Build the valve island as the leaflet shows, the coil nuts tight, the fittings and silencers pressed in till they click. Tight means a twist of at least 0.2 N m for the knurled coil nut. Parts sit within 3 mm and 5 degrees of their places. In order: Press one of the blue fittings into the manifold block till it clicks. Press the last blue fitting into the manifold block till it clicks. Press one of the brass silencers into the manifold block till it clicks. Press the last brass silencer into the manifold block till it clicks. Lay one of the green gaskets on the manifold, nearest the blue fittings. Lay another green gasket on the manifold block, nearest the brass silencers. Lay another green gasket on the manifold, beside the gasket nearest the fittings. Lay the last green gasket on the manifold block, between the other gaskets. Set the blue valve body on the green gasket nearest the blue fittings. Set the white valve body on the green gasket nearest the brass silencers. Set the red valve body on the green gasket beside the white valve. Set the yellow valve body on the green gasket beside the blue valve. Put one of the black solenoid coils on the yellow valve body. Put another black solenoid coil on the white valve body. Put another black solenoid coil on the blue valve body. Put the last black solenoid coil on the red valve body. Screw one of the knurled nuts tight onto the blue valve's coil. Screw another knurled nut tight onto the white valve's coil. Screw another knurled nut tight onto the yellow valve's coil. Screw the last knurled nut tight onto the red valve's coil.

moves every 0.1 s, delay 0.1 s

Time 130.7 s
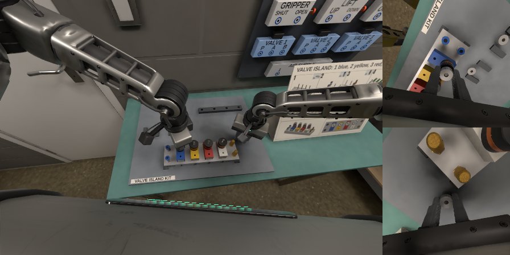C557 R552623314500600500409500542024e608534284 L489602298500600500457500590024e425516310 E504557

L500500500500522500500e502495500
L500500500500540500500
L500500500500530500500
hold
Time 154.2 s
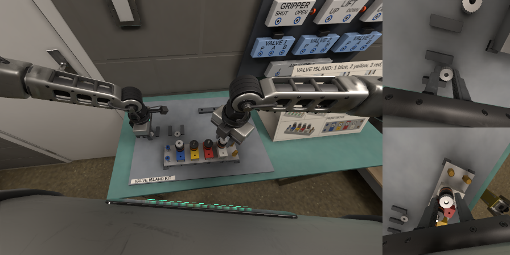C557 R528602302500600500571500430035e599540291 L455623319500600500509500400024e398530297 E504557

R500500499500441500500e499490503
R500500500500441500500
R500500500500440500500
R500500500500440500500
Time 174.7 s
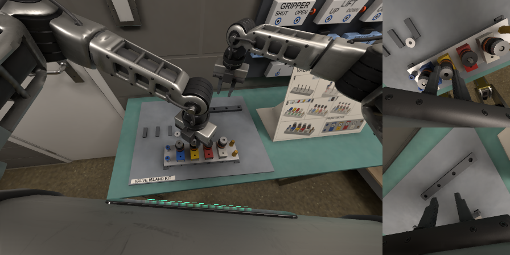C557 R534594354500600500593500464034e583534301 L502602300499600500574500433025e436521313 E504557

L500500500500559500500
L500500500500559500500e501495500
L500500500500559500500
L500500500500559500500
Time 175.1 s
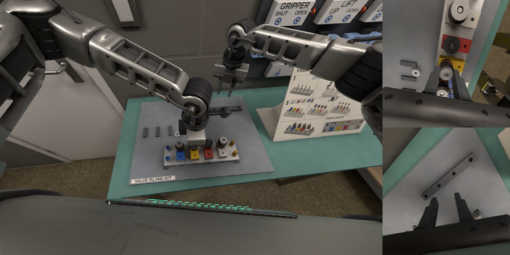C557 R534594354500600500593500464034e583534301 L502602300500600500482500402025e437520313 E504557

L500500500500560500500
L500500500500560500500
L500500500500559500500e501496500
L500500499500559500500
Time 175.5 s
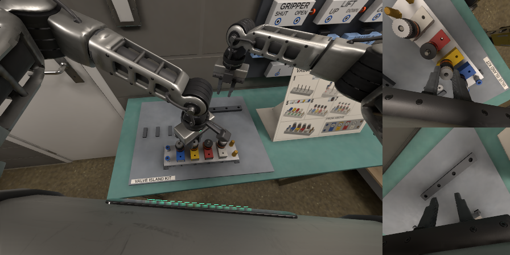C557 R534594354500600500593500464034e583534301 L502602300500600500418500443025e437519313 E504557

L500500499500560500500
L500500499500560500500
L500500499500559500500
L500500500500559500500
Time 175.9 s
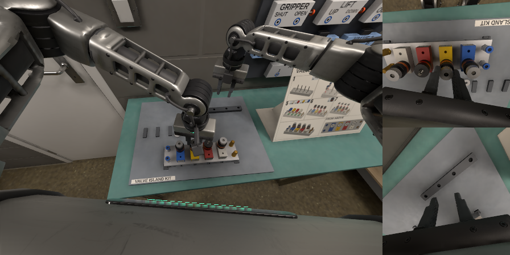C557 R534595353500600500593500464034e583535301 L502603299500600500408500539025e437519313 E504557

L500500500500559500500e503496499
L500500500500551500510
L500500500500510500500
L500500500500465500500
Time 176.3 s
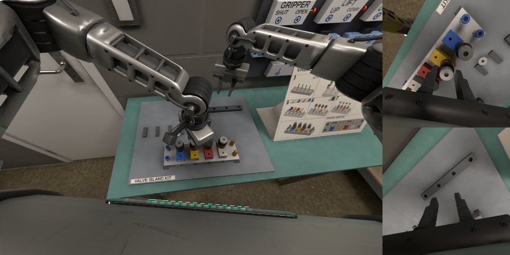C557 R534594353500600500593500464034e583534301 L502602299500600500445500583035e437517313 E504557

L500501500500445500500
L500500500500441500500e501500500
L500500500500440500500
L500500500500441500500
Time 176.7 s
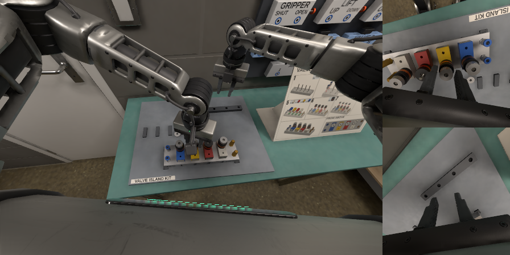C557 R534594354500600500593500464034e583534301 L502602299500600500403500523035e437518313 E504557

L500500501500441500500
L500500501500440500500e500501500
L500500500500440500500
L500500499500441500500
